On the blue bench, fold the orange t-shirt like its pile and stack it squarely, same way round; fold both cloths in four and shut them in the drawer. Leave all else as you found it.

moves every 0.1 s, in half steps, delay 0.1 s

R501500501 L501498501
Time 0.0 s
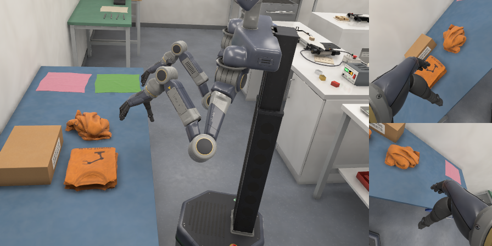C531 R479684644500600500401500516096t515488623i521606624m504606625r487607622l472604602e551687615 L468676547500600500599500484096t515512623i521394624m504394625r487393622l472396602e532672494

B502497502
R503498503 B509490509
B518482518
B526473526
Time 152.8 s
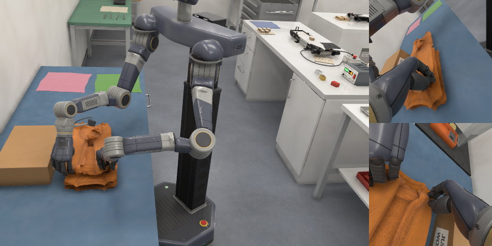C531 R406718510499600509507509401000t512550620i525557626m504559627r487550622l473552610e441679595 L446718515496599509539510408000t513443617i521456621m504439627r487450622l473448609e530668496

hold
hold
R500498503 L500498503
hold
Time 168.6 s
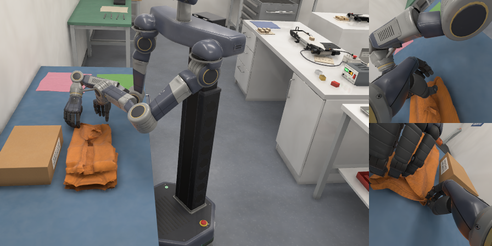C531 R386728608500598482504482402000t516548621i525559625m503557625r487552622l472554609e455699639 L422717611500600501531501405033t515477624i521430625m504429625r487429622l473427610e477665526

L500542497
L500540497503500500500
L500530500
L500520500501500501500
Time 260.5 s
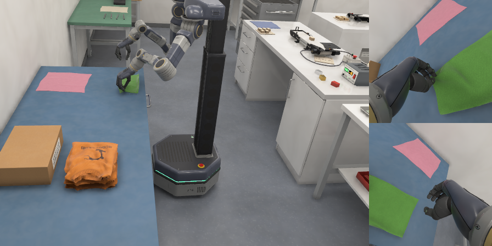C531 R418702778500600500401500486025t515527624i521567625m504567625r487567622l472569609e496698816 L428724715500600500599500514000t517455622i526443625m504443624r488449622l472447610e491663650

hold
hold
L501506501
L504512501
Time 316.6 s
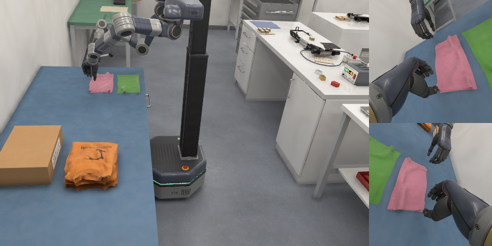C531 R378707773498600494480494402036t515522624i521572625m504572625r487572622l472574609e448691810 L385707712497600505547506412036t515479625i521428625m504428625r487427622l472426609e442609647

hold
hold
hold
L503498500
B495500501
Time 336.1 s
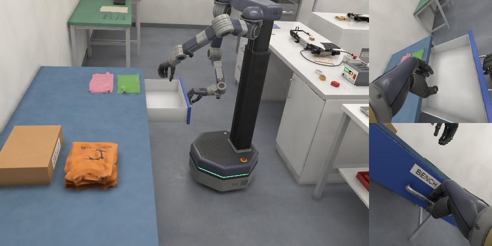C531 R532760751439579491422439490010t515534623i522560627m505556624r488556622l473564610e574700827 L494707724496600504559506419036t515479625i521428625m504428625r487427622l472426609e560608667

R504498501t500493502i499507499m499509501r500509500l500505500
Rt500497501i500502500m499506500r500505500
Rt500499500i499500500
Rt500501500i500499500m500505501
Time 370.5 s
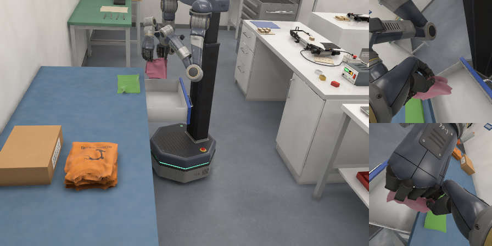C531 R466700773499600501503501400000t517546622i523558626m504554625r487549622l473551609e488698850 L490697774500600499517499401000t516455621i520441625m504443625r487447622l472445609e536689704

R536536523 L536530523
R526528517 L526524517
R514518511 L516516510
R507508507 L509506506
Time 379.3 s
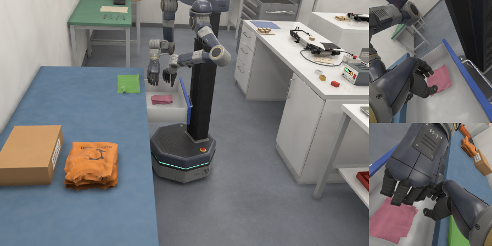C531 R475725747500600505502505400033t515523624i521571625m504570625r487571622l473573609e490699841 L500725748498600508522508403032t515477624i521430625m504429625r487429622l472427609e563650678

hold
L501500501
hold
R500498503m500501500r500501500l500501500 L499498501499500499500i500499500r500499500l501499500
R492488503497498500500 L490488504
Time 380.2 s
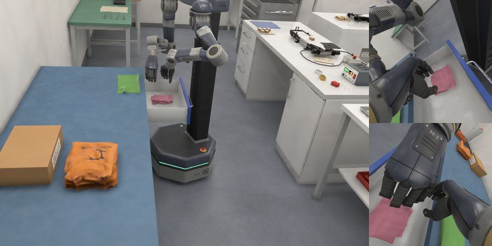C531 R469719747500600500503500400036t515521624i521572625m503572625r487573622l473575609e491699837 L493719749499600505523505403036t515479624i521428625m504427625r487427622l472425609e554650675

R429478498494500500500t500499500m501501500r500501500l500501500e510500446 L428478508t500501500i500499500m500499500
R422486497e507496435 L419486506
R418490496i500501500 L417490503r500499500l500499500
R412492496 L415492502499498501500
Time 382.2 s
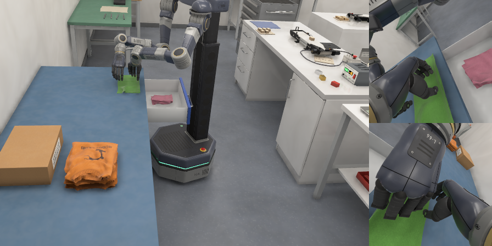C531 R421722743501600496503496400040t515520624i521574625m504574626r487574622l473576609e481692805 L444722750499600503525503403039t515480624i521427625m504426625r487426622l473424609e512659681

R501528501500500503500 L500528503
R501522501 L500520503
R501514501 L500514500
hold
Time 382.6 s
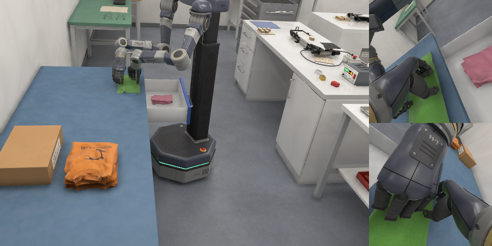C531 R421728743500600497503497400040t515520624i521574625m504574626r487574622l473576609e482693806 L444727750499600503526503403039t515480624i521427625m504426625r487426622l473424609e512662682

hold
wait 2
R501500501 L501500501
R501502501 L501502501
R501502501 L503506503
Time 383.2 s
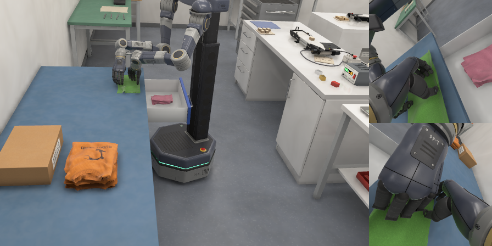C531 R421728743500600497503497400040t515520624i521574625m504574626r487574622l473576609e482693807 L444728750499600503525503403039t515480624i521427625m504426625r487426622l473424609e512662682

R500504503 L503508503t499500501
Rt501500500 L501510501
R501504501 Lt500500501
L500508500
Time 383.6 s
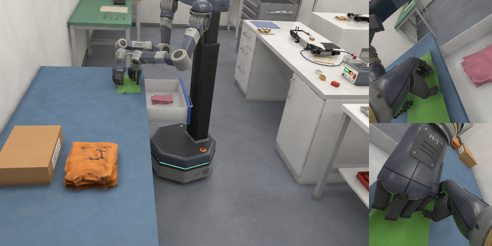C531 R421728743499600497503497400040t514520624i521574625m504574626r487574622l473576609e482693807 L444728750499600503526503403039t514481625i521427625m504426625r487426622l473424609e511662682

R501506501
Rr500497500l500497500 L501506501t501499500r500503499l500503500
Rt501510498i500495499m500497499r500495500l500495500 Lt501491499i499503500m500502500r500506499l500506500
Rt502520495i499490498m500494498 Lt501483496i499508499m500504499
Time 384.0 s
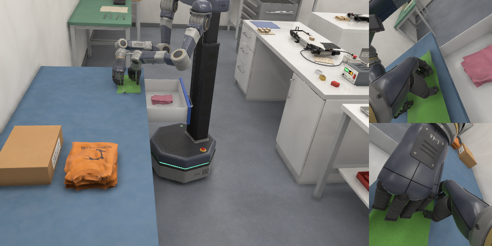C531 R421728743499600497503497400040t515520624i521574625m504574625r487573622l473575609e482693806 L444728750499600502526502403038t515480625i521427625m504426625r487427622l473425609e511662682

Rt503527493i499487497m500492498 Lt502478494i499510498m500506498
Rt502522494i500489498m500493499r500497500l499497500 Lt502480494i500511498m500507499r500503500l500503500
Ri500492498m500494499r500496500l499496500 Lr500503500l500503500
R500502503t500502500i500496500m500496500r500495500l500494500 L501504501t500497500i500504499r500504500l500504500
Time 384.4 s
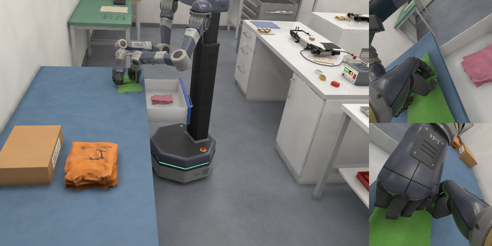C531 R421729743500600497503497400004t517544618i521561623m504566623r487568622l472570609e482693807 L444729750499600503525503403008t516458619i521437624m504433624r487432621l472430609e512662683

R500504503t499496503i500499501m500498501r500495500l500495500 Lt499504502i500501500m500502500r500504500l500504500
Rt499493503i500500501r500495500l500496500 Lt499507504i500499501m500501501r500504500l500504500
Rt499493503i500501501r500496500l500497500 L501506501t500507503m500500501
R500506503t499494502r500497500l500497500 Lt500506502i500498501r500502500l500502500
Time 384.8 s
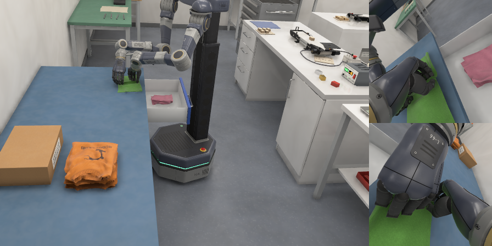C531 R421729743499600496503496400006t516540621i521560624m505563624r487562622l472564609e482693807 L444729750499600503526504403009t515461621i521438624m504436624r487437621l472435609e512662683

Rt499494502i500502501m500500501 Lt500505502m500500501r500502500l500502500
hold
R500506503t499493502i500503501m500501501r500501500l500501500 Lt500506502i500497501m500499501r500499500l500499500
Rt499491502i500505501m499503501r500505500l500505500 Lt500508502i500496501m500498501r500496500l500496500
R500506503t499490502i500506501m499504501r500507500l500507500 Lt500510502m500497501r500494500l500494500
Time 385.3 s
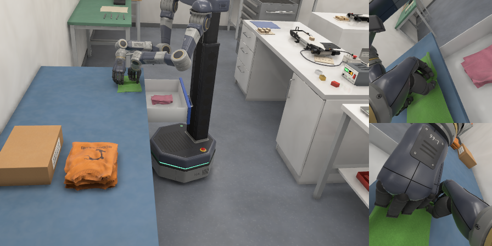C531 R421729743499600496503496400011t515536622i521562624m504563624r487561622l473563609e482693807 L444729750499600503526504403012t515464623i520437624m504436624r487438621l472436609e512662683

Rt500490502r500506500 L501506499t499510502i501496501l500495500
R500506503t500490502i501504501m500503501 Lt500511502i501496501m500497501
Rt500494502r500498500l500498500 Lt500506502i500500501m500500501r500501500l500501500
R501506504t500503500i500498500m500499500r500495500l500495500 Lt500498500i500501500m500501500r500505500l500506500
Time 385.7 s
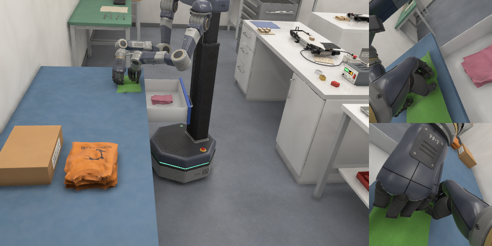C531 R421729743499600496503496400021t515531623i521566625m504566625r487566622l473568609e482693807 L444729750499600503526503403019t515469623i521434625m504434625r487434621l472431609e511662683

R501506504t501512497i499493498m500496499r500495500 Lt501491498i500505499m500503499
Rt502519494i499489497m500494498 L501506499t502485495i500508497m500505498r500504500
Rt502519493i500489497m500494498r500498500l500498500 Lt502485496i500508498
Rt502515494i500491497m500495499 Lt502483493i499509497m500505498
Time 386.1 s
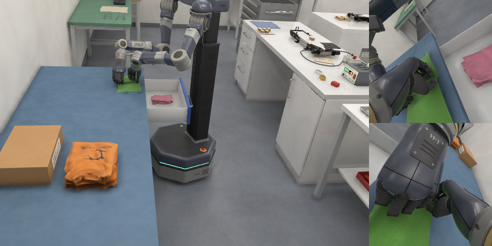C531 R421729743500600496503496400001t517544620i521559624m504561623r487561622l473563609e482693807 L444729750499600503525503403004t516458621i521440624m504438624r487439621l472437609e512662683

Ri500491497r500498500l500498500 L501504501t502485494i499509498m500505499r500501500l500501500
Rt501510496i500492498r500498500l500498500 Lr500502500l500502500
R501504501t500508497i500493498r500497500l500497500 L501506501t502490496i500508498
Rt500504499i500495499m500499500 Lt502493497i500506498r500503500l500502500
R501506501t500505498i499494498m500498500r500498500 L503506500t502492497l500502500
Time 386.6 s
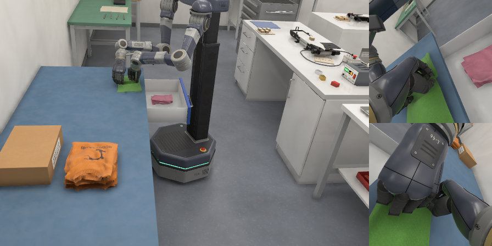C531 R421729743499600496503496400000t517545620i521559624m504559623r487558622l473560609e482693807 L444729750499600503526504403001t515456621i521441624m504439624r487441621l472439609e512662683

Rt500510496i499491498m500497500l500499500 Lt502488495i499508497m501505499
Rt501513494i499490497m501496499 Lt503485494i499510497
R500504503t501515493i500489496r500499500 Lt503484493m501506498
Rt501516493i500488496m500496499l500499500 Lt503484493i500511496m500506498
Rt501517493r500499500 L501506501t503483493i500512496m500507498r500501500l501501500
Rm500495498r500499500l500498500 Lt503483492
Rt501517492i499487495r500498500 Lr500502500
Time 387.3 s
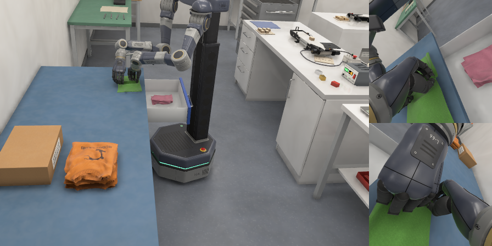C531 R421729743500600496503496400000t517546621i521559625m504557624r487556622l473558609e482693807 L444729750499600503526504403000t515455621i521441625m504441625r487443621l473442609e512662683

Rt501517492i499486495m501494498l500498500 Lt503482491i499513495m501507497l500502500
L503504500
hold
Rt501518492r500499500
Ri499485495l500499500
Rt501518491
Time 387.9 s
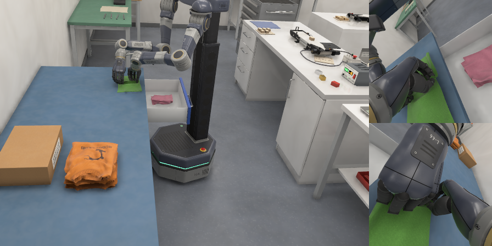C531 R421729743500600496503496400000t517546622i522559625m505557624r487554622l473556609e482693807 L444729750499600503526504403000t516455621i521441625m504441625r487445621l473443609e512662683

R501500501 L504498501
R503492503t501519491m500494498r500499500 L504490501
R503478503i498485494 L501478501
R501466501l500499500 L503466500
R501458504501500499500i499484493m500493497r500499500 L506460500
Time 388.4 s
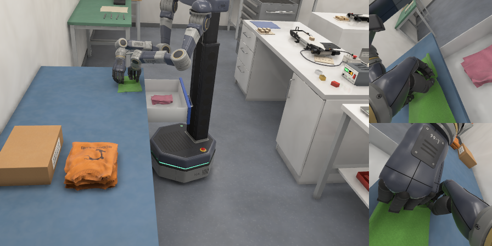C531 R421726743500600497503497400000t517546622i521559626m504556625r487553622l473555609e482693806 L444725750499600503525503403000t516455621i521441625m505442624r487445621l473443609e512660681

R503454506t502519490 L506456500500502500500
R503454506 L506454500499504499500
R504454504500502500500i498484494 L507454498497504500500
R506454506 L507454498497504500500
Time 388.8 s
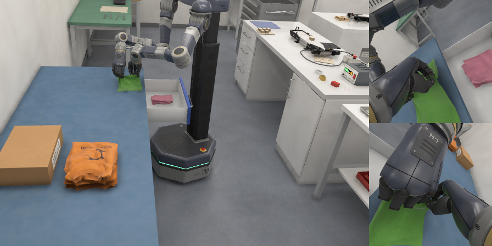C531 R421716744500600497503497400000t518546622i522559625m504555624r487552622l473554609e481692804 L445716749500600502524502403000t516455621i521441625m505442624r487445621l473443609e511654678

R509456506503502500500 L508456497499504499500
R509458503 L511458497500504500500
R510460501 L513460493500504500500
R514460500e501488479 L517462491499502499500
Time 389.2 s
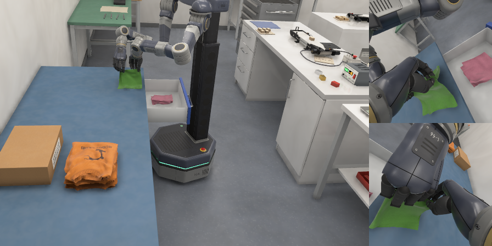C531 R423706745500600498502498400000t517546622i521559626m504555624r487552622l473554609e479690801 L447706748499600502521502402000t516455621i521441625m505442624r487445621l473443609e512649676

R518462498501502499500 L520462491499502499500
R523462494 L522462491499502499500
R524464493 L527464490499502499500
R525468491501500501500 L525468488497502500500
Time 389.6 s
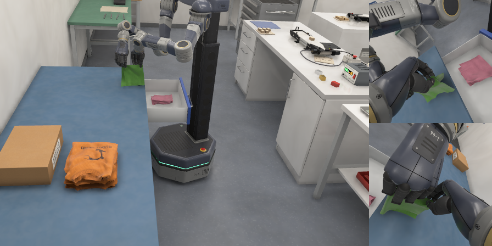C531 R427698744501600499501499400000t517546622i521559626m504555624r487552622l473554609e480688797 L451698745500600501519500402000t516455621i521441625m505442624r487445621l473443609e516645673

R524472493501502501500 L525472488
R520480494 L520480491500502500500
R513486496 L514486497e508504500
R506492500
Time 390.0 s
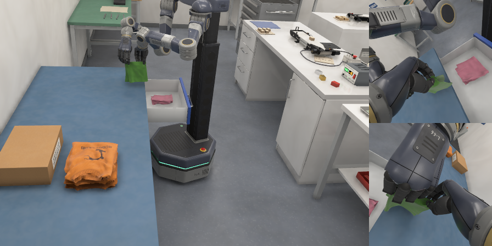C531 R432692741500600500500500400000t517546622i521559626m504555624r487552622l473554609e482687795 L456692742500600500518500402000t516455621i521441625m505442624r487444621l473443609e520643672

L501498501
hold
hold
hold
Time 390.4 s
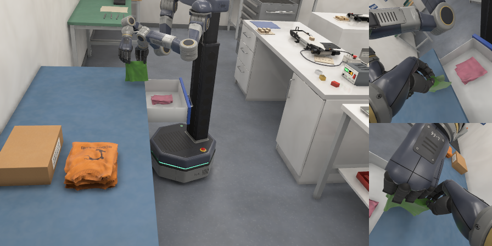C531 R432692741500600500500500400000t517546622i521559626m504555624r487552622l473554609e481687795 L456692742500600500518500402000t516455621i521441625m505442624r487444621l473443609e520643672

hold
hold
R500500506
hold
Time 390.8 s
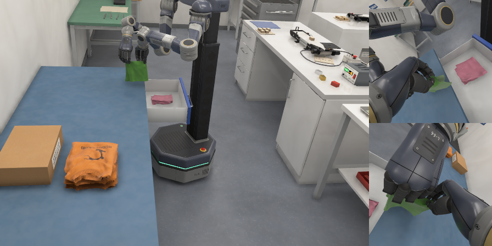C531 R432692741500600500500500400000t517546622i521559626m504555624r487552622l473554609e481687795 L456692742500600500518500402000t516455621i521441625m505442624r487444621l473443609e520643672

hold
hold
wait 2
R507500498 L508500500
R515498495 L517498497
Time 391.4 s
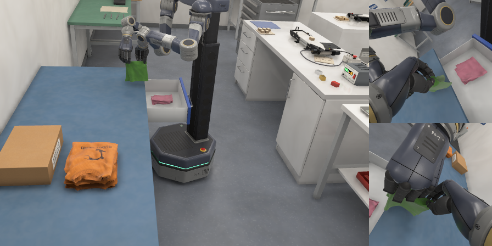C531 R432692742500600500500500400000t517546622i521559626m504555624r487552622l473554609e482687796 L457692742500600500518500402000t516455621i521441625m505442624r487444621l473443609e521643672

R527498492 L525498494
R532498490 L534498491
R538500487 L541500487
R541500484 L542500485
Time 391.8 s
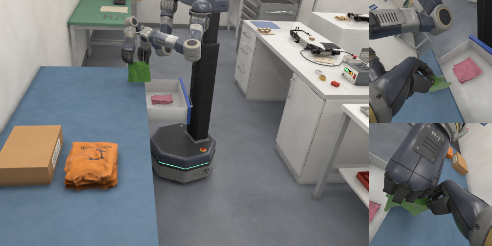C531 R438692739500600500500500400000t517546622i521559626m504555624r487552622l473554609e485688797 L463692740500600500518500402000t516455621i521441625m505442624r487444621l473443609e529643670

R542498482 L544500484
R542498482 L542500482499502499500
R541500484 L541498484
R539500482 L539498482
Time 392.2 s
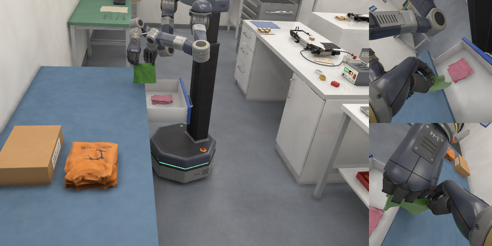C531 R447692735500600500500500400000t517546622i521559626m504555624r487552622l473554609e489690799 L472692735500600500517500401000t516455621i521441625m505442624r487444621l473443609e540643670

R541500481 L539500482
R541500481e518498498 L541500481
R538498481e520496497 L541500481
R538498481 L539500482
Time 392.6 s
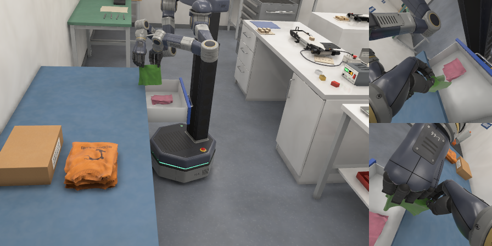C531 R456692730500600500500500400000t517546622i521559626m504555624r487552622l473554609e493690799 L481692731500600500517500401000t516455621i521441625m505442624r487444621l473443609e552642672

R536500480 L538500481
R539502479 L539502479
R541504478 L541504478e553504520
R541508475 L542508477
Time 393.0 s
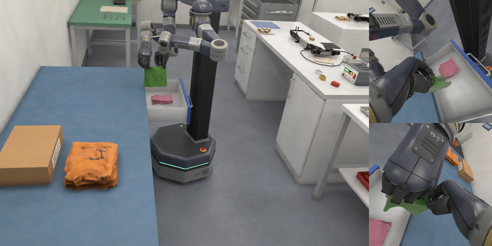C531 R465693725500600500500500400000t517546622i521559626m504555624r487552622l473554609e496690800 L489693726500600500517500401000t516455621i521441625m505442624r487444621l473443609e564642676

R542510474 L542512474
R541514475 L541514475
R536518477 L536516477
R532520478 L532520478
